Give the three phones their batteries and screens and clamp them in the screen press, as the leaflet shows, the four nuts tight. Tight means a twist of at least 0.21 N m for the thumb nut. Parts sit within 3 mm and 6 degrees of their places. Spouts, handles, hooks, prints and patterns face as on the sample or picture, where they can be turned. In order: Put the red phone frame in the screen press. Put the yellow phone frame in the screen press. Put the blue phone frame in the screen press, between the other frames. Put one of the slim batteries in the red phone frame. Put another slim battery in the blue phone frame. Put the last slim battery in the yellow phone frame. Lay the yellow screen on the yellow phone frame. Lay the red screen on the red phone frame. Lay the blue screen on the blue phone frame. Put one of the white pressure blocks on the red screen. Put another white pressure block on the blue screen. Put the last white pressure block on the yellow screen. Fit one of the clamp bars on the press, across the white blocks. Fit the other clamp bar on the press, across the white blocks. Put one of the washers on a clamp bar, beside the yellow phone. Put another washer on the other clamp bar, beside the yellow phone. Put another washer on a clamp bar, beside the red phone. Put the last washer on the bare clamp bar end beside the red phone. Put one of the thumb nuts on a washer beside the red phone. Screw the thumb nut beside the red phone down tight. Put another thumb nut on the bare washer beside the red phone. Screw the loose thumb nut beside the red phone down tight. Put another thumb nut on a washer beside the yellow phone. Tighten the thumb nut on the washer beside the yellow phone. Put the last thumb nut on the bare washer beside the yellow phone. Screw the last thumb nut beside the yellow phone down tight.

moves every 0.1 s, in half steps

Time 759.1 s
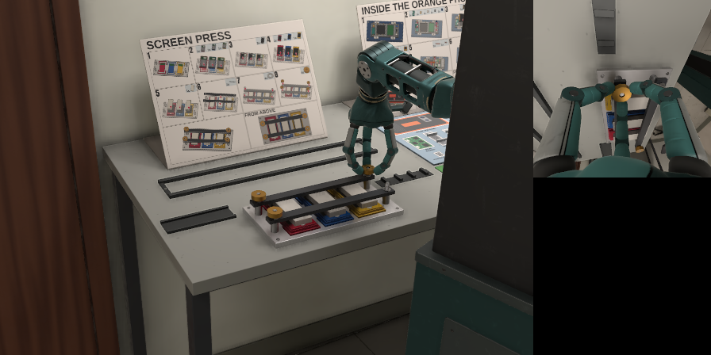C527 R554666585497598482487482402025t500479652i518510652m482510652e589603522

R502500499500600500500t500510496i487492494m512493494
R502498499500604500500t500512495i486492493m513492493
R502498499500606500500t500511495i488493494m512493494
R502498499500608500500t500512495i486492493m513492493
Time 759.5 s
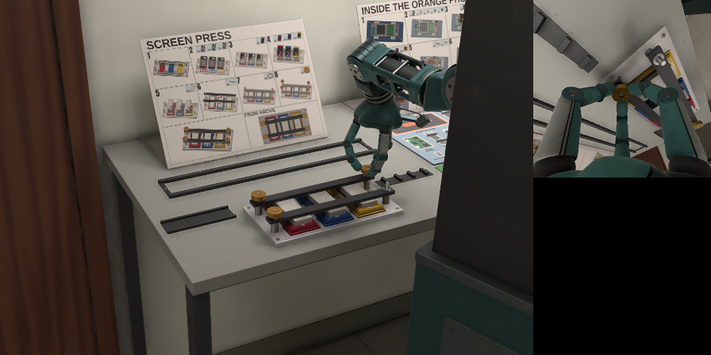C527 R554666585486598489423482438024t500479652i517510651m483510651e586600525

R500498497500610500500t500511495i488493494m511493493
R500498497500610500500t500512495i486492493m513491493
R500498497498608501500t500514494i484491492m515490491
R500498497498606501500i484490491m516489491
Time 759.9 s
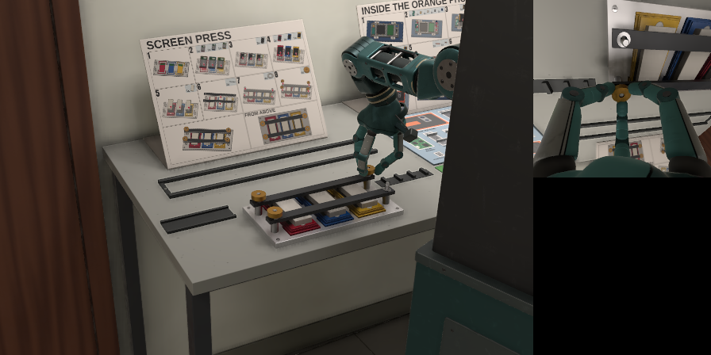C527 R554667585482598503402482511023t500479652i517510651m483510651e583594530

R499498496498604501500m516489491
R499498496500604500500t500510495i489493494m511492494
R498498497500602500500m511492494
R498498497500600500500t500512495i487492493m513490493
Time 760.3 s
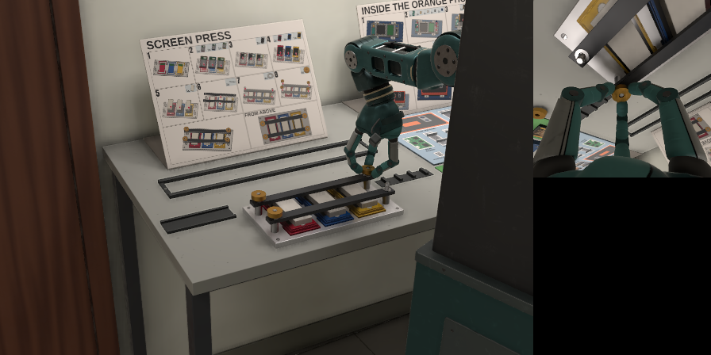C527 R554667585489598514436482575024t500479651i517510651m483510651e582590535

R498498497500600503500t500514494i485491492m515489491
R498498497500600503500i484490491m516488490
R498498497501600502500m516488490
R496498498500602500500m516488490
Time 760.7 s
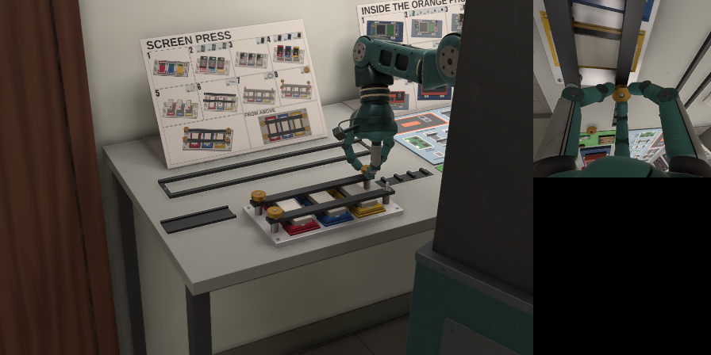C527 R554667585501598518502482598023t500480651i517510651m483510651e585590536

R496498498501604502500m516488490
R496498498501606502500m516488490
R497496500501608502500m516488490
R497498500501608502500i483490490m516488490
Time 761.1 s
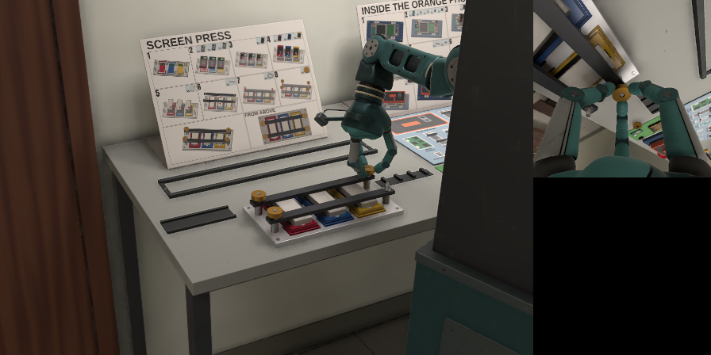C527 R554667585512598513563482576023t500480651i517510652m483510651e588595533

R496498501503610500500m515488490
R496496501503610500500m515488490
R496496501503610500500m515488490
R497496502503606500500m515488490
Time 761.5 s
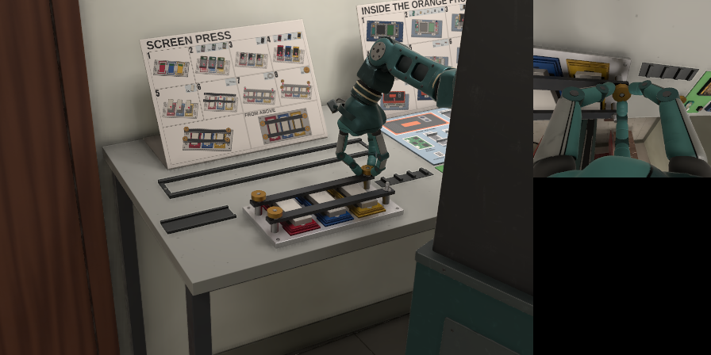C527 R554667585519598498598481499023t500479652i517510652m483510651e591600528

R498496501504602499500m515488490
R498496501504598499500m515487490
R498496501504594499500m514487490
R498496501503578500500m514487490
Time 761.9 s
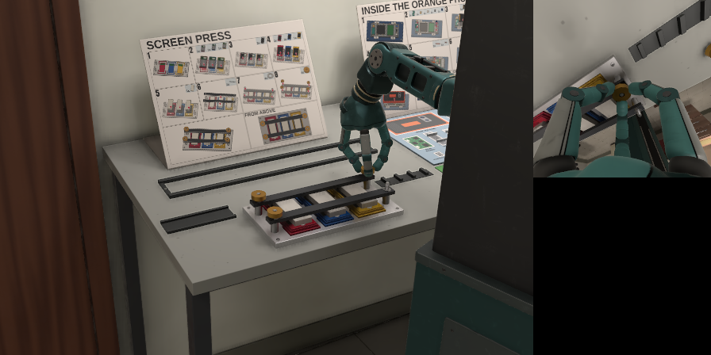C527 R554667585514598487575481437023t500479652i517510652m483510651e592603524

R498496501503558500500m514487490
R498496501504532499500m514487490
Rm514487490
R498496501502502499500m514487490
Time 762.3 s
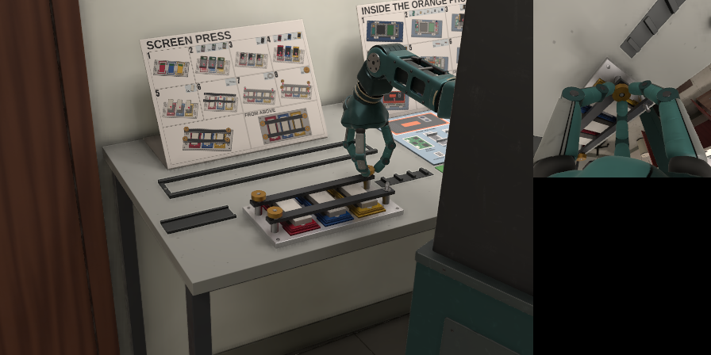C527 R554667585511598486561482423023t500479652i517510652m484509651e592604522

Ri483489490m513487491
Ri483489490m513487491
Rt500511495i486491492m511490493
R498496501503498500500t500504499i495497498m504496498
R498496501503494500500t500499500i501500500m499500500
R498496501502478499500t500499500
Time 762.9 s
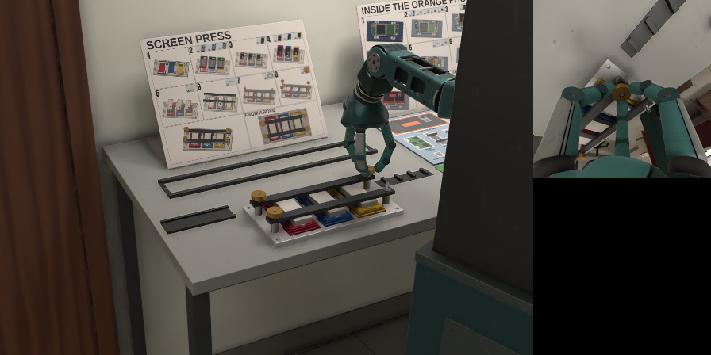C527 R554667585511598486562482423025t500478652i518510652m483510651e592604522

R497498500502460499500t500498500i501501500m499501500
R498500501502436499500t500498500i501501500m498501500
R498500501502418499500t500495499i504502499m495503500
R500498500500406500500t500495500i504503500m495503501
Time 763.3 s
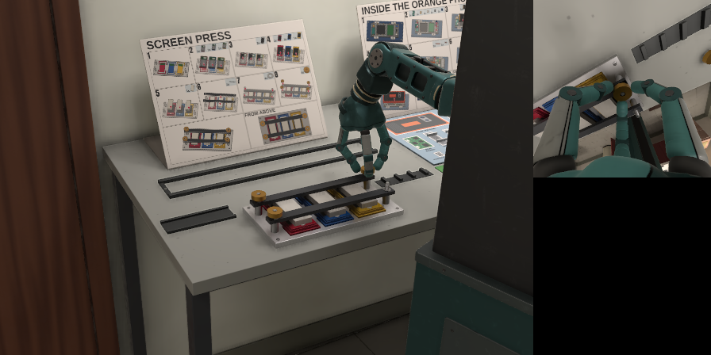C527 R554666585517598492588482456031t500475652i521512652m481511651e592603524

R500498500500400500500m495503501
R502500499500396500500
R502500499500394500500
R502500499500392500500
